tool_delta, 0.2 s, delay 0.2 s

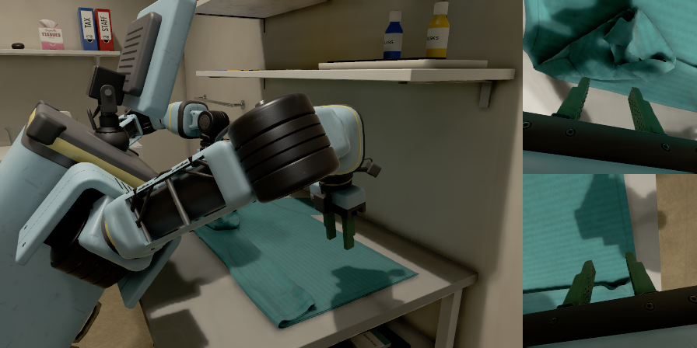R 161 332 689, 14 99 10, 51 1 -86, 42. L -162 348 1048, -10 99 -7, 54 0 -84, 54. Base. Camera 1236, 0 27 96, 100 0 0

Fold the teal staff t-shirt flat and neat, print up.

R500500500 L502502505499502479479
